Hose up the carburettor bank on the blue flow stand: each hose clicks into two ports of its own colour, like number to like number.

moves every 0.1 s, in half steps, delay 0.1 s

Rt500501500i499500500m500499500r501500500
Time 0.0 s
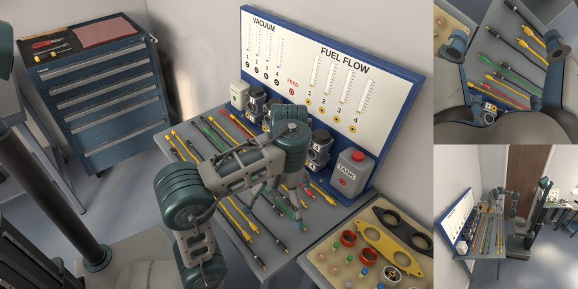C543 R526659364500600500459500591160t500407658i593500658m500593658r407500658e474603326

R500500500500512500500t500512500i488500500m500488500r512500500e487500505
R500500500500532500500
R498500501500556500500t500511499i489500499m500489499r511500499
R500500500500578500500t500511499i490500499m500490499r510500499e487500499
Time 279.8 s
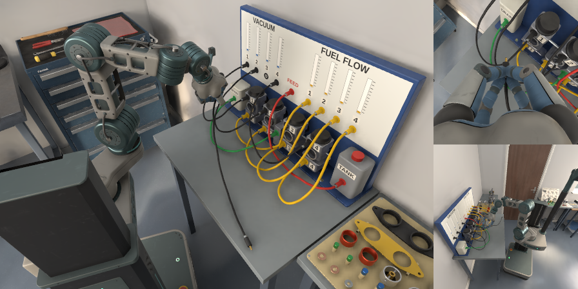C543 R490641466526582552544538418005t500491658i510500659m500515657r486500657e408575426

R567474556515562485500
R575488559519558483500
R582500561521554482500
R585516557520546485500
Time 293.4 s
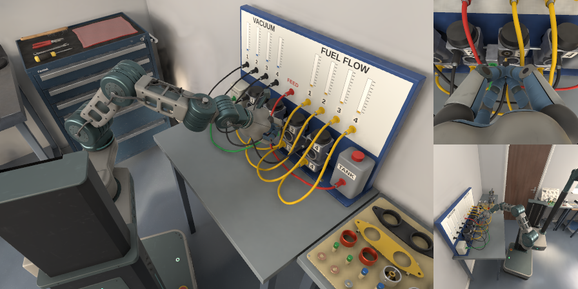C543 R535660434563565542502553415005t500491659i510500660m500514658r486500657e429597415

R515498511
R515500511
R510500509
hold
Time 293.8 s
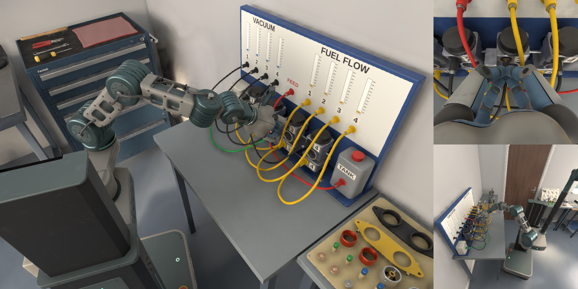C543 R538660436562567541500553415005t500491659i510500660m500514658r486500657e432598417

hold
hold
R511498511
R518498516
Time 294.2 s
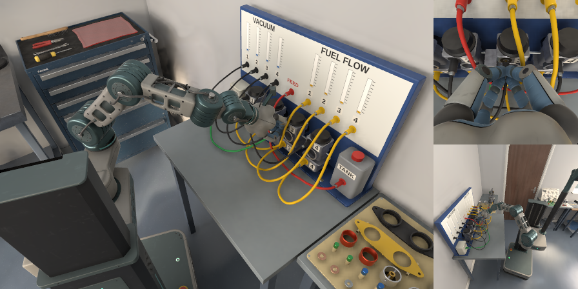C543 R538660436562567541500553415005t500491659i510500660m500514658r486500657e432598417

R524498520
R526498526
R523500523
hold
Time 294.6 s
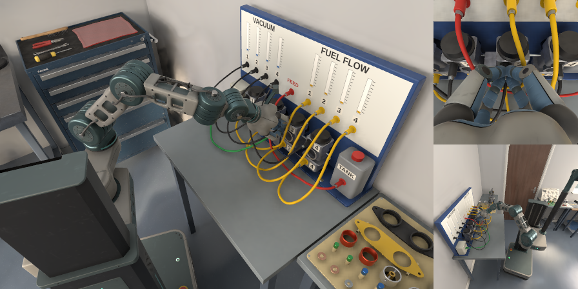C543 R540660437561568541499552415005t500491659i510500660m500514657r485500657e434598417

hold
R508500508i487500493
R499500498t500504497i493500495m500495497r505500497
R497496499t500494498i505500497m500503499r497500499
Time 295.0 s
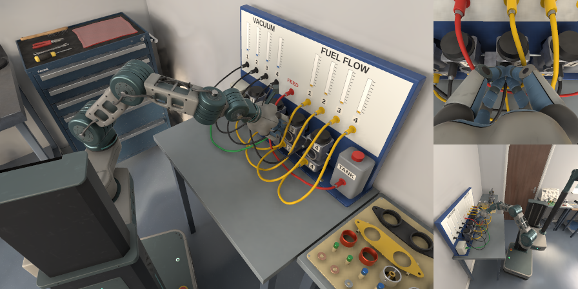C543 R540660437562567541499552415005t500491659i510500660m500515657r485500657e434598417

R497492497t500487498i513500498m500508500r492500500
R489480494t500487499m500509500r491500500
R476468484i509500500r493500501
R453454470m500503500r497500500
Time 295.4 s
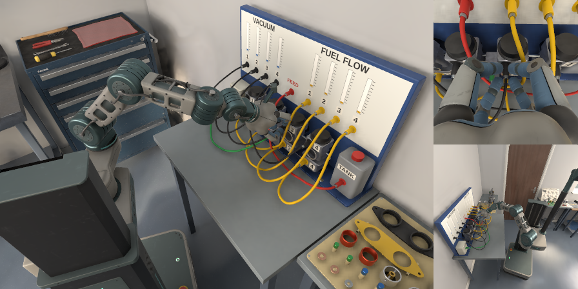C543 R538657436562566542500553415025t500478657i521500657m500522657r478500657e432597417

R432448457i502500500
R412452446502500495500
R401460440507500491500t500494500i507500500m500506500r494500500e422452485
R398464439513500484500t500489500i511500500m500511500r489500500e432450488
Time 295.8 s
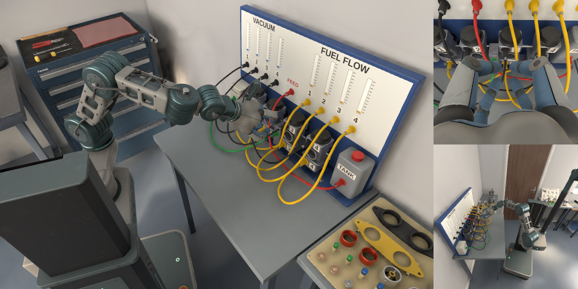C543 R523647426564564542502554416029t500476657i523500658m500524657r476500657e420589414

R405468440515500479500e446460490
R423474452513500479500e468474492
R445480467511500485500e486484493
R471488484507498491500e499492492
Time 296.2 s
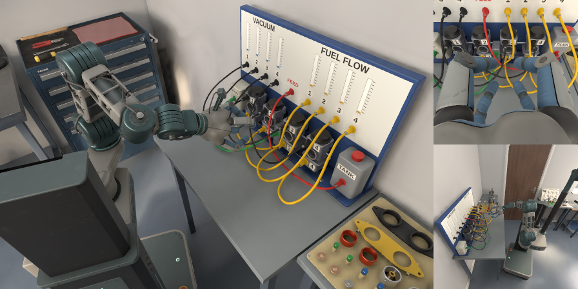C543 R505640414573550547509561421050t500466657i534500658m500534657r466500657e407581412

R490496496503498497500
R499500498
hold
hold
